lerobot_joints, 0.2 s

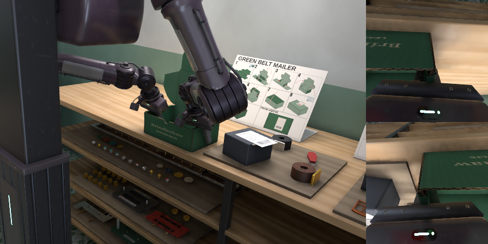R joints 14 28 -53 95 -11 -67 64, 466 -95 829, 45 -5 -89, -3 100 -7, 12. L joints 1 24 -39 98 4 -66 39, 460 132 829, 45 6 -89, 1 100 7, 13. Torso joints 853. Base. Camera -464 -748 1282, 73 60 -33, 65 -75 8
{"right_j1.pos": 13.9, "right_j2.pos": 27.8, "right_j3.pos": -53.2, "right_j4.pos": 94.5, "right_j5.pos": -11.0, "right_j6.pos": -66.8, "right_j7.pos": 64.3, "right_grip.pos": 11, "left_j1.pos": 0.7, "left_j2.pos": 24.3, "left_j3.pos": -39.4, "left_j4.pos": 98.0, "left_j5.pos": 3.8, "left_j6.pos": -65.6, "left_j7.pos": 39.3, "left_grip.pos": 11, "t1.pos": 853.3, "forward.pos": 0.0, "left.pos": 0.0, "turn_left.pos": 0.0}

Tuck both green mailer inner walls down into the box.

{"right_j1.pos": 16.6, "right_j2.pos": 28.5, "right_j3.pos": -59.6, "right_j4.pos": 92.0, "right_j5.pos": -4.8, "right_j6.pos": -66.0, "right_j7.pos": 65.0, "right_grip.pos": 6, "left_j1.pos": 2.1, "left_j2.pos": 25.7, "left_j3.pos": -43.5, "left_j4.pos": 95.5, "left_j5.pos": 7.7, "left_j6.pos": -62.8, "left_j7.pos": 40.0, "left_grip.pos": 6, "t1.pos": 850.8, "forward.pos": 0.0, "left.pos": 0.0, "turn_left.pos": 0.0}
